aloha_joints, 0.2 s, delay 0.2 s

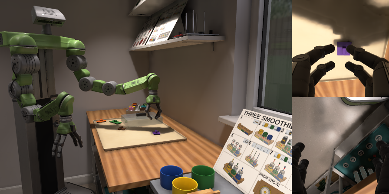R joints 6 -28 54 89 113 156 18, 400 -229 37, 0 0 -100, 0 100 0, 126, tips 18 -74 147, 18 74 147, -18 74 147, -18 -74 147. L joints 15 27 41 41 140 134 -28, 632 302 107, 8 -15 -99, 83 56 -2, 20, tips 19 18 146, 18 -18 146, -18 -18 146, -18 18 146. Torso joints 647. Base. Camera 1258 -1013 480, -45 88 -16, 89 46 -1
[0.261, 0.475, 0.708, 0.710, 2.448, 2.339, -0.482, 0.16, 0.019, 0.018, 0.146, 0.018, -0.018, 0.146, -0.018, -0.018, 0.146, -0.018, 0.018, 0.146, 0.098, -0.484, 0.943, 1.561, 1.978, 2.716, 0.310, 1.00, 0.018, -0.074, 0.147, 0.018, 0.074, 0.147, -0.018, 0.074, 0.147, -0.018, -0.074, 0.147, 0.647, 0.000, 0.000, 0.000]

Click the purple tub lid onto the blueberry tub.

[0.194, 0.618, 0.563, 0.668, 2.521, 2.223, -0.328, 0.16, 0.019, 0.018, 0.147, 0.018, -0.018, 0.146, -0.018, -0.018, 0.146, -0.018, 0.018, 0.146, 0.099, -0.487, 0.945, 1.562, 1.978, 2.717, 0.309, 1.00, 0.018, -0.074, 0.147, 0.018, 0.074, 0.147, -0.018, 0.074, 0.147, -0.018, -0.074, 0.147, 0.647, 0.000, 0.000, 0.000]
